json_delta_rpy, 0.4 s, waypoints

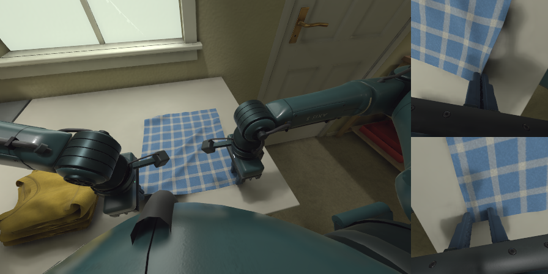R 294 -157 818, -1 0 -100, 100 0 -1, 27. L 292 107 837, 14 0 -99, -99 0 -14, 2. Base. Head -14 49. Camera 105 -19 1228, 64 -16 -75, -24 -97 0

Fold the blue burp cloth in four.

{"right": {"position": {"x": 0.0, "y": -0.1, "z": -3.8}}, "left": {"position": {"x": -0.1, "y": 0.0, "z": 0.0}, "rotation": {"roll": 0.0, "pitch": 0.1, "yaw": 0.0}, "grip": 0.00}, "base": {"forward": 0.0, "left": 0.1, "turn_left": 0.0}, "head": {"pan": -0.1, "tilt": 0.0}}
